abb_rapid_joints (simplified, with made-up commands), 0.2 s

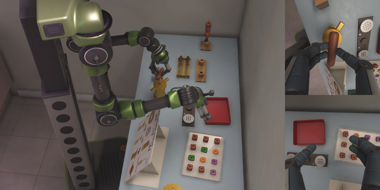R joints 2 -5 105 -142 70 -97, 551 -180 945, 49 -8 -87, -17 -99 0, 74, tips 0 -46 145, 12 45 147, -12 45 146. L joints -19 -19 123 9 -65 166, 383 99 951, 0 0 -100, 85 -53 0, 13, tips 0 15 143, 12 -15 146, -12 -15 145. Torso joints 751. Base. Camera 89 -1247 2409, 9 64 -76, 98 -18 -3
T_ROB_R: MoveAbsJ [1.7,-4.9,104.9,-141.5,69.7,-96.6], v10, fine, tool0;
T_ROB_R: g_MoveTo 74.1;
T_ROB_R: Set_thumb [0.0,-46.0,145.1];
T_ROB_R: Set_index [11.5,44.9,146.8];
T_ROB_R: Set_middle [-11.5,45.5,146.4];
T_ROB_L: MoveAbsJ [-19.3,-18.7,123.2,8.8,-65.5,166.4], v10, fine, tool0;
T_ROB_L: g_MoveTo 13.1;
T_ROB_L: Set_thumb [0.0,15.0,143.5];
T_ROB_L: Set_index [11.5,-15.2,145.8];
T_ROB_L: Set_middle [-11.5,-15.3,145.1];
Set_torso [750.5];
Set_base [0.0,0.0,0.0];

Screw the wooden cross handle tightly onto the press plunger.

T_ROB_R: MoveAbsJ [1.7,-4.8,104.9,-141.5,69.7,-96.5], v10, fine, tool0;
T_ROB_R: g_MoveTo 74.4;
T_ROB_R: Set_thumb [0.0,-46.1,144.8];
T_ROB_R: Set_index [11.5,45.1,147.1];
T_ROB_L: MoveAbsJ [-19.1,-18.8,122.5,9.2,-64.7,165.9], v20, fine, tool0;
T_ROB_L: g_MoveTo 0.0;
T_ROB_L: Set_thumb [0.0,-14.7,127.1];
T_ROB_L: Set_index [11.5,9.2,134.7];
T_ROB_L: Set_middle [-11.5,8.8,133.7];
